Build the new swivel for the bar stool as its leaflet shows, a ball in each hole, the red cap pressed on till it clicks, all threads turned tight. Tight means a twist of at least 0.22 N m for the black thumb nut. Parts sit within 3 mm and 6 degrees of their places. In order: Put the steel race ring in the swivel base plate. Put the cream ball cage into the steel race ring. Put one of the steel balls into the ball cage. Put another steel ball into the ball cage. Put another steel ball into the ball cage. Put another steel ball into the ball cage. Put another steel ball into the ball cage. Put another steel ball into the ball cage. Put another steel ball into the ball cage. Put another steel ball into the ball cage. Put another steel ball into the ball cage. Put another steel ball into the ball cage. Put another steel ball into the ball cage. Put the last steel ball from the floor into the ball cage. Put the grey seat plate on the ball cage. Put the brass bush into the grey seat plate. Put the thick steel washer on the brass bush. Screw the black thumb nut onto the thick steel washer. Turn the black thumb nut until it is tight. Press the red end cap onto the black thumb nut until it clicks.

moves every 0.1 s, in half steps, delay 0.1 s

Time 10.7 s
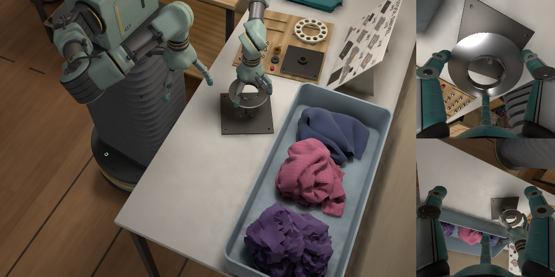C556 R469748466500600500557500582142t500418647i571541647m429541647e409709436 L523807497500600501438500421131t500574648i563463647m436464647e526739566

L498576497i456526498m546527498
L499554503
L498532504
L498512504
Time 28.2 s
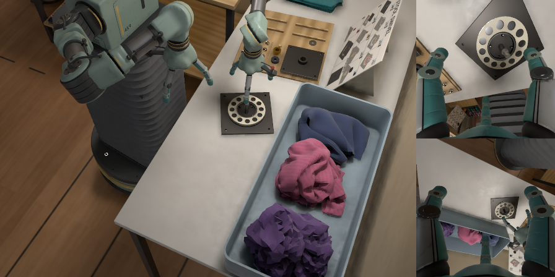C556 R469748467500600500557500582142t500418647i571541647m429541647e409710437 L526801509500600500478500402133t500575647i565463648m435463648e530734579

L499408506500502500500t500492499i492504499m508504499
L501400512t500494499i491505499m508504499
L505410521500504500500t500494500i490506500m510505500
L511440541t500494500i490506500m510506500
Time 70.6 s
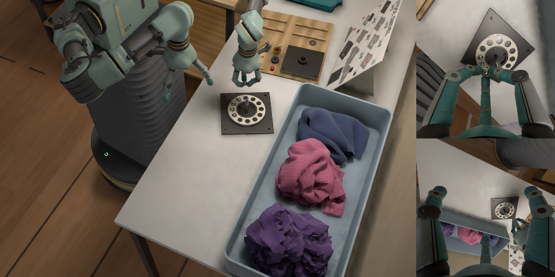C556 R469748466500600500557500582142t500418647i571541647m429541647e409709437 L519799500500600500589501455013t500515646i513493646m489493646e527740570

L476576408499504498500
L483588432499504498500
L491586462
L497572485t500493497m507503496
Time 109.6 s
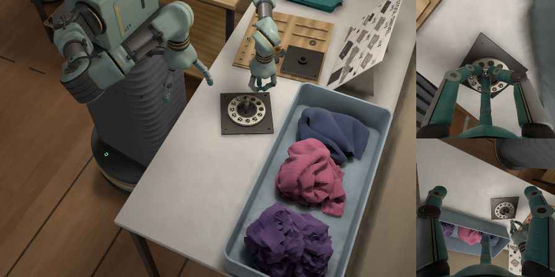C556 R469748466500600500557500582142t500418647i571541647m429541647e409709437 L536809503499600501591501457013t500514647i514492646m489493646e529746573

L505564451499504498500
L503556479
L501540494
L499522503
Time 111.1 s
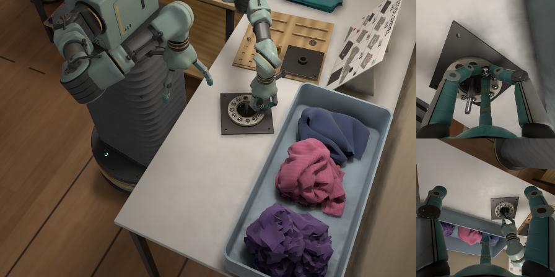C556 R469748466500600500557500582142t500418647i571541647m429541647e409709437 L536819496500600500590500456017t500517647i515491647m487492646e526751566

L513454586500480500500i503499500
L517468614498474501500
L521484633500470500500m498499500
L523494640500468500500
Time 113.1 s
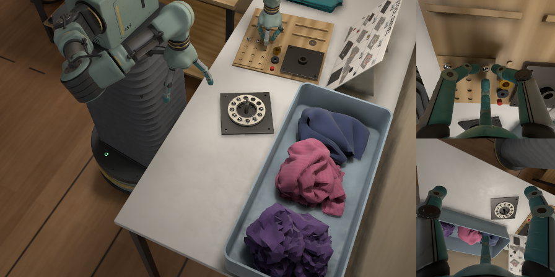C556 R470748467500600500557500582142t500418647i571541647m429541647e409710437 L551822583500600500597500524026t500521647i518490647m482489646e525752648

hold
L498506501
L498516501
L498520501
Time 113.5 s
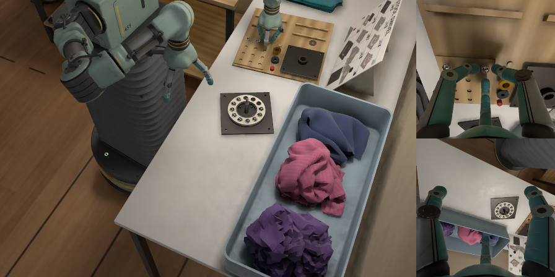C556 R469748467500600500557500582142t500418647i571541647m429541647e409709437 L551823583500600500597500524026t500521647i518490647m482489646e525753648

L498518501
L497510499
hold
hold
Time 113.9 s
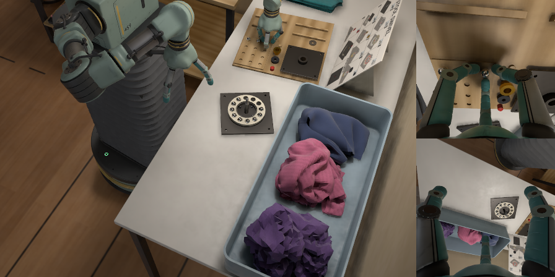C556 R469748467500600500557500582142t500418647i571541647m429541647e409709437 L551826583500600500597500524026t500521647i518490647m482489646e525754647

hold
Lt500495500i496502500m503502500
Lm504503500
Lt500494500i496502500
Lt500494500i495502500m504503500
Lt500495500i496502500m504502500
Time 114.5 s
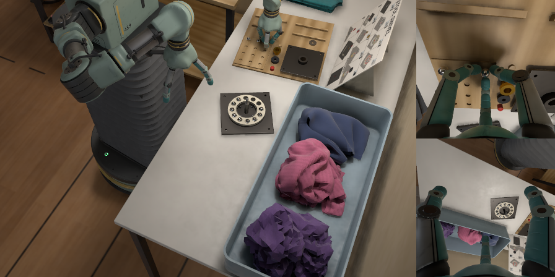C556 R469748467500600500557500582142t500418647i571541647m429541647e409710437 L551826583500600500597500524017t500516647i515492647m485492647e525754647

Li499500500m504502500
Lt500497499i497501499m502501499
Lt500494497i493504497m506503497
L496498501t500492496i490506495m509505495
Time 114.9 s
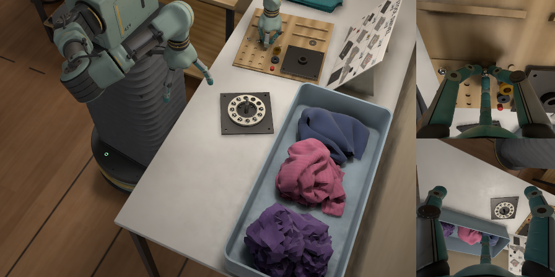C556 R469748467500600500557500582142t500418647i571541647m429541647e409710437 L551825583501600500597500524014t500514647i514492647m487492647e525754647

L497484499
L495464493
L491448465500502500500
L484442434500504500500
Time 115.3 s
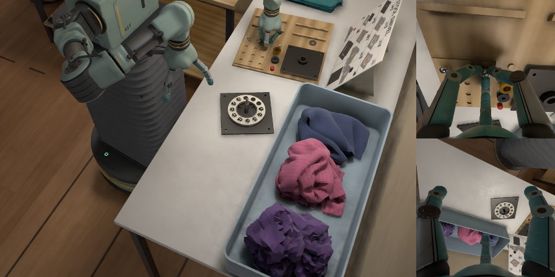C556 R470748467500600500557500582142t500418647i571541647m429541647e409710437 L551822582500600500597500524013t500513647i513492647m487493647e525752647

L477452399500506500500
L474466380500508500500
L471480369500508500500
L470488368500508500500
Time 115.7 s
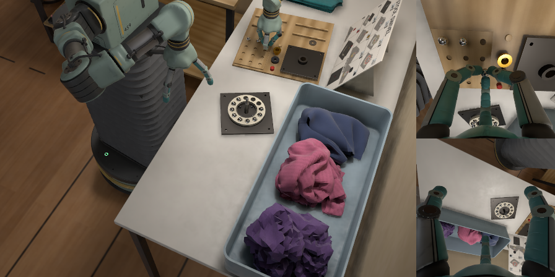C556 R469748467500600500557500582142t500418647i571541647m429541647e409709437 L547815565500600500598500520013t500513647i513492647m487493647e531751631

L469490366500508500500
L469490366500508500500
L469490366499510498500
L470490368499508498500
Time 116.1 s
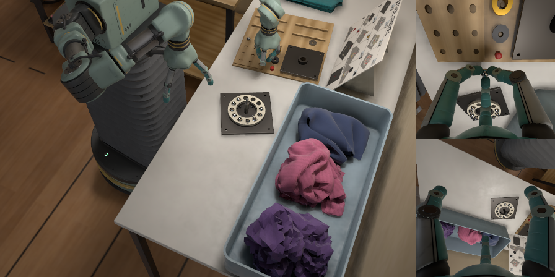C556 R469748467500600500557500582142t500418647i571541647m429541647e409709437 L543814541500600500599500515013t500513647i513492647m487493647e535752608

L470492368499508498500
L471494369500508500500
L472502374500508500500
L474512387499508498500
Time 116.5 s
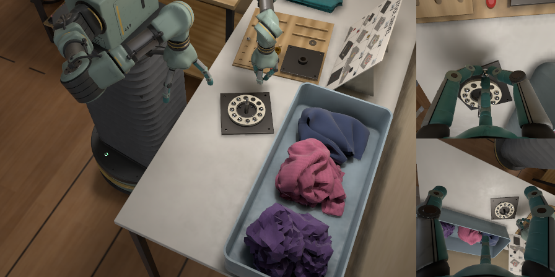C556 R469748467500600500557500582142t500418647i571541647m429541647e409709437 L538813518500600501599500510013t500513647i513492647m487493647e532751585

L480526417
L488538450
L495536479
L497528495
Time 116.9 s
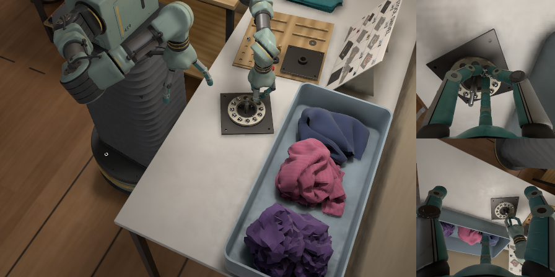C556 R469748466500600500557500582142t500418647i571541647m429541647e409709437 L535818503500600500600500507013t500513647i513492647m487493647e528755573

L498514501
hold
hold
hold
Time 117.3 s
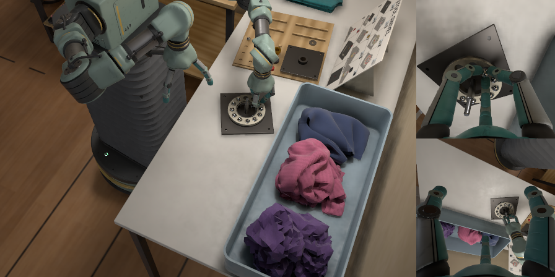C556 R469748467500600500557500582142t500418647i571541647m429541647e409709437 L535821503501600500600499507013t500513647i513492647m487493647e528756573

hold
hold
L499498506
hold
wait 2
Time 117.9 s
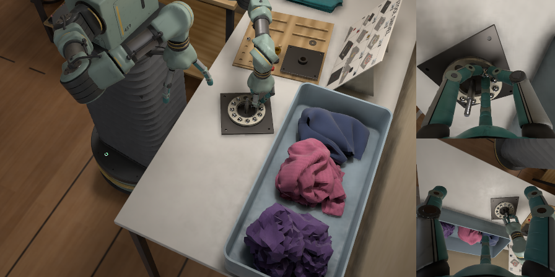C556 R469748467500600500557500582142t500418647i571541647m429541647e409709437 L535821503501600500600499507013t500513647i513492647m487493647e528756573

L499496503t500495498i493504497m506504497
L499492503500502500500t500498499i498502499m502501499
L499478503t500501500i501500500m499500500
L498464508t500502500i502499500m498499500
L500452532t500503500i503498500m497498500
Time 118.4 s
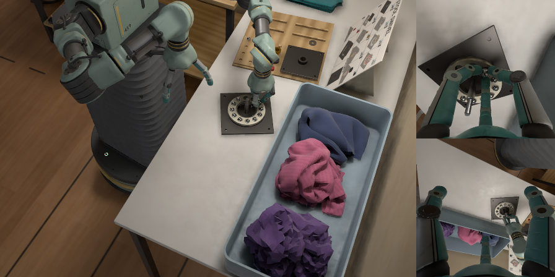C556 R469748466500600500557500582142t500418647i571541647m429541647e409709437 L535820503500600500600500506015t500515647i514492647m486492647e528755574

L503448561t500504500i504498500m496498500
L508458596t500506500i503498500m496498500
L509474620
L511490633
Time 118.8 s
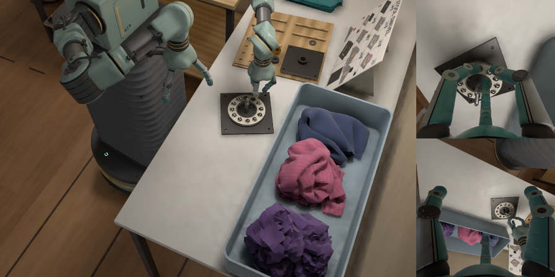C556 R469748466500600500557500582142t500418647i571541647m429541647e409709437 L536812514501600500600499506024t500520647i518490647m483490647e533750588

L510498636
L509500634
L508502635501500502500
L508502635
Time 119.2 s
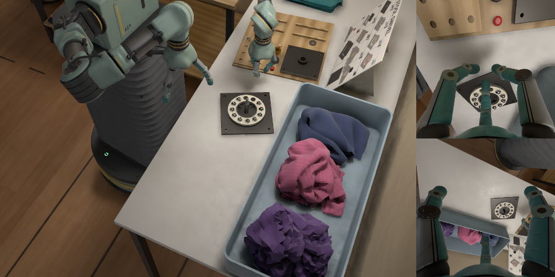C556 R469748467500600500557500582142t500418647i571541647m429541647e409710437 L538812538501600499600499506026t500521647i518489647m482490647e535750612

L508502635
L509500634
L509502634
L510506631
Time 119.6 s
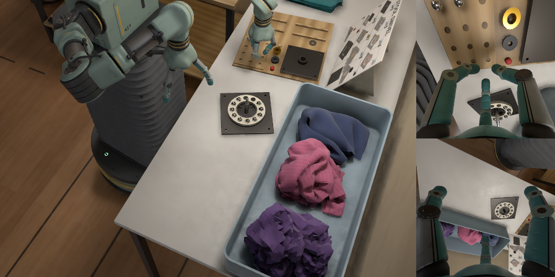C556 R469748467500600500557500582142t500418647i571541647m429541647e409710437 L540812562500600499600500506026t500521647i518489647m482490647e530749635

L509514627
L506526605
L504538580
L500540543
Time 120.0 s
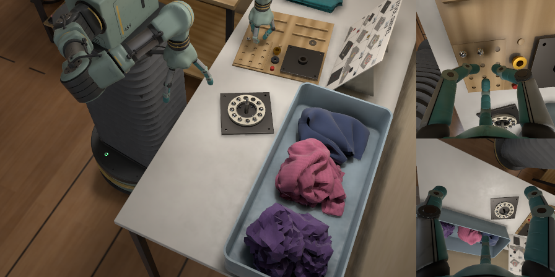C556 R469748467500600500557500582142t500418647i571541647m429541647e409710437 L541816583500600500600500506026t500521647i518489647m482490647e523750652

L501534519
L498518504
L497506499
hold
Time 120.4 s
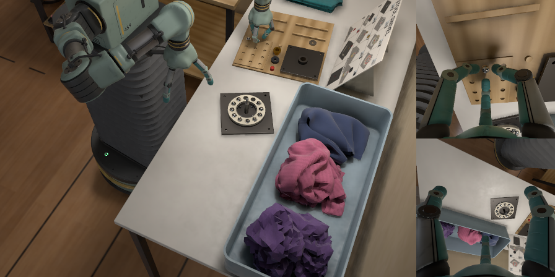C556 R470748467500600500557500582142t500418647i571541647m429541647e409710437 L542822587500600500600500506026t500521647i518489647m482490647e521751653

hold
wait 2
L499496498
L498496497
hold
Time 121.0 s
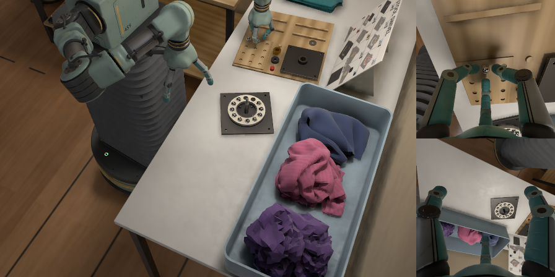C556 R470748467500600500557500582142t500418647i571541647m429541647e409710437 L542822586500600500600500506026t500521647i518489647m482490647e522751653

hold
hold
L497508499
L497516499
L497522499
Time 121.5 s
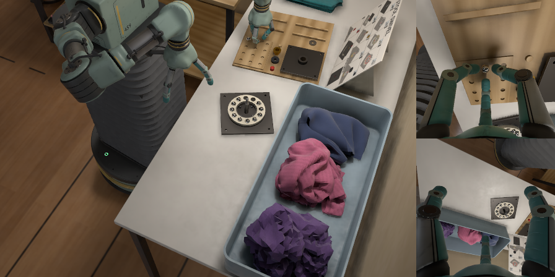C556 R469748467500600500557500582142t500418647i571541647m429541647e409710437 L541823586500600500600500506026t500521647i518489647m482490647e522752653

L497518499
hold
hold
hold
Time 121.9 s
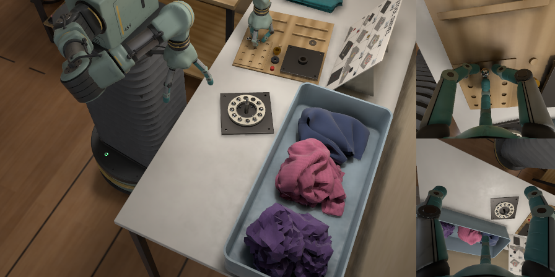C556 R469748467500600500557500582142t500418647i571541647m429541647e409710437 L541826586500600500600500506026t500521647i518489647m482490647e522753652

Lt500494500i495503500m505502500
L498500501
Lt500494500m505502500
Lt500494499i500500499m505503499
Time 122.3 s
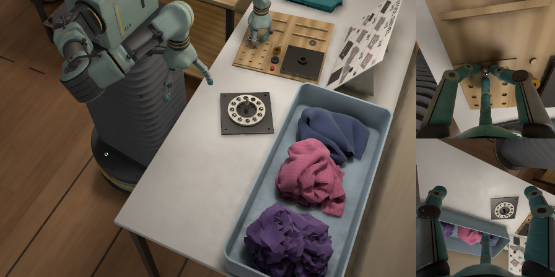C556 R469748467500600500557500582142t500418647i571541647m429541647e409710437 L541825586500600500600500506018t500516647i516491647m486492647e522753653

Lt500499499i500500499m505503500
Lt500498499i497502499m502501499
Lt500495498i493504497m505504497
Lt500492497i490506496m507506496
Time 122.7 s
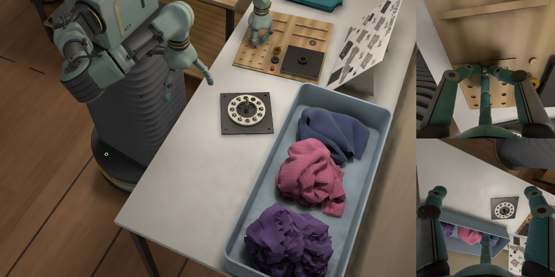C556 R469748467500600500557500582142t500418647i571541647m429541647e409710437 L542826586500600500600500506014t500515647i515491647m488492647e522753652

L496490501m507506496
L496474501
L495456482500496500500t500494497i494504497m505504496
L490444454500492500500t500495498i495504498m504504498
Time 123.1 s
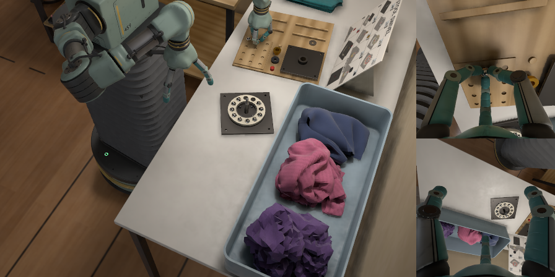C556 R470748467500600500557500582142t500418647i571541647m429541647e409710437 L541823586500600500600500507013t500514647i513492646m488493646e522752652

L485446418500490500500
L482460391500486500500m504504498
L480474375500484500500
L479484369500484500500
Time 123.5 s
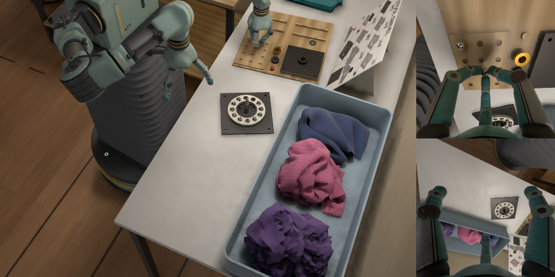C556 R469748467500600500557500582142t500418647i571541647m429541647e409709437 L539815569500600500599500515013t500514647i513492647m488493647e529751638

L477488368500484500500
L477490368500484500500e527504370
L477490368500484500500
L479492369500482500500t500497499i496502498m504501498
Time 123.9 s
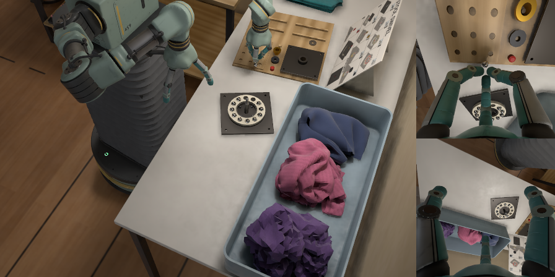C556 R469748467500600500557500582142t500418647i571541647m429541647e409710437 L535814545500600500597500524004t500510645i509495645m491496645e534752616

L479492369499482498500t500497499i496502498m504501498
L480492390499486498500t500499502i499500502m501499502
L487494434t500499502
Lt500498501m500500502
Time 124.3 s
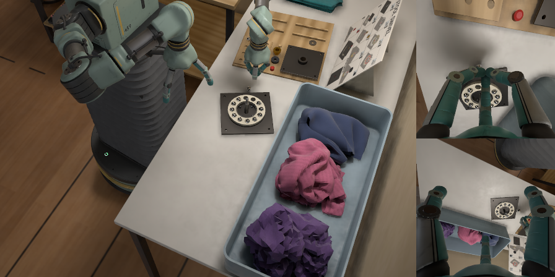C556 R469748466500600500557500582142t500418647i571541647m429541647e409710437 L532813525500600501595500533002t500509646i508495646m492495646e534753596

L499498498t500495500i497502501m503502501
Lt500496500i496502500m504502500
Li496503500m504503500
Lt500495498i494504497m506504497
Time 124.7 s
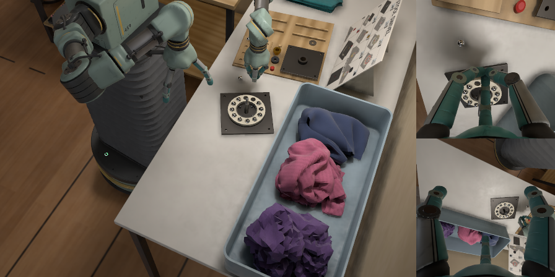C556 R469748467500600500557500582142t500418647i571541647m429541647e409710437 L532813525500600500594500533000t500507648i507496648m493495648e534753595

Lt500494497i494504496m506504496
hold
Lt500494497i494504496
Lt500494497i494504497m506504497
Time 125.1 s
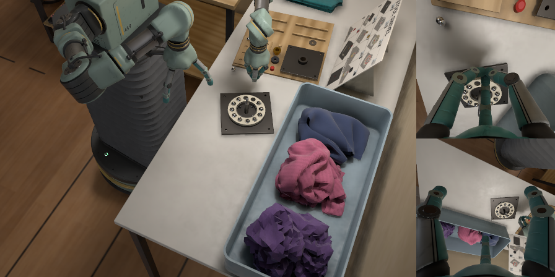C556 R469748467500600500557500582142t500418647i571541647m429541647e409710437 L532813525500600500594500533000t500507648i507496647m494496647e534753595

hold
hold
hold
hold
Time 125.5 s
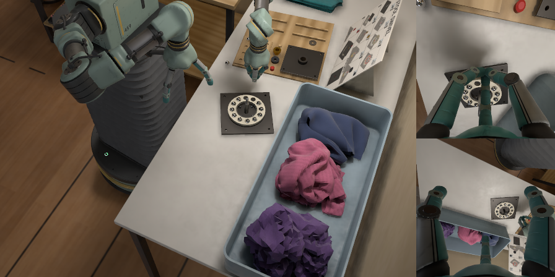C556 R469748467500600500557500582142t500418647i571541647m429541647e409710437 L532813525500600500594500533000t500506648i507496648m494496647e534753596

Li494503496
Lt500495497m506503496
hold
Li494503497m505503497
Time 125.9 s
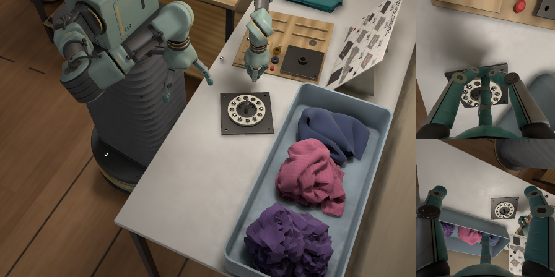C556 R469748467500600500557500582142t500418647i571541647m429541647e409710437 L532813525500600500594500533000t500506647i507496647m494496647e534753596

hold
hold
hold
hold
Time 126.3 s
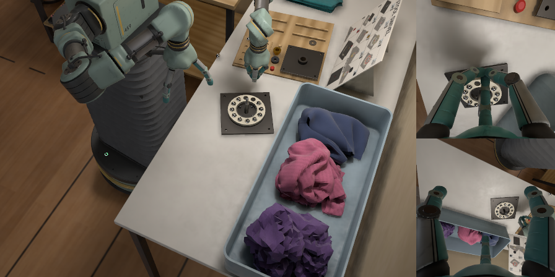C556 R469748467500600500557500582142t500418647i571541647m429541647e409710437 L532813525500600500594500533000t500506647i506495647m493495647e534753596

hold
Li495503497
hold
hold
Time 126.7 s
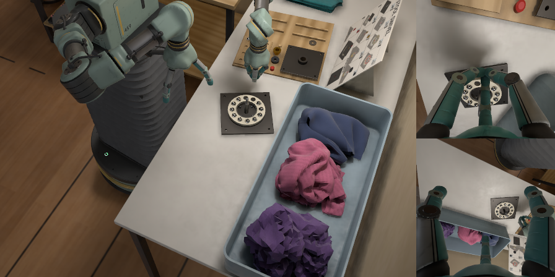C556 R469748467500600500557500582142t500418647i571541647m429541647e409710437 L532813525500600500594500533000t500506647i507495647m493495647e534753596

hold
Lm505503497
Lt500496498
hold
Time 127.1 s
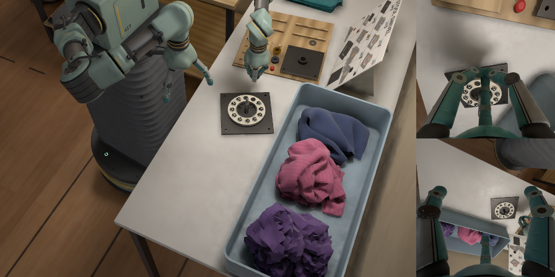C556 R469748467500600500557500582142t500418647i571541647m429541647e409710437 L532813525500600500594500533000t500506647i507495647m493495647e534753596

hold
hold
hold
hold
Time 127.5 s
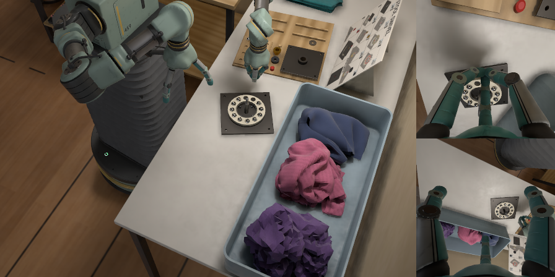C556 R469748467500600500557500582142t500418647i571541647m429541647e409710437 L532813525500600500594500533000t500506647i507495647m493495647e534753596

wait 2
Lt500499499i497501499m502501499
Lt500518506i513492505m487492505
Lt500545507i538478507m470482507
Lt500565502i552470503m447469503
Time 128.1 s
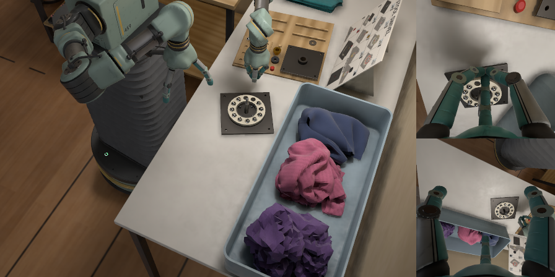C556 R469748467500600500557500582142t500418647i571541647m429541647e409710437 L532813525500600500594500533026t500523652i517489652m484489651e534753596

Lt500555496i552471496m448470497
Lt500535493i535481493m462479494
Lt500516494i520489493m479489493
Lt500508497
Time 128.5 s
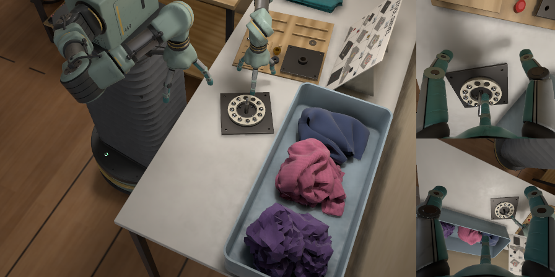C556 R469748467500600500557500582142t500418647i571541647m429541647e409710437 L532813525500600500594500533141t500579648i568461648m433461649e534753596

Li503498498
Lt500501500m499500499
L498488501t500485500i492505500m508505500
L498472501t500487500i490506500m510506500
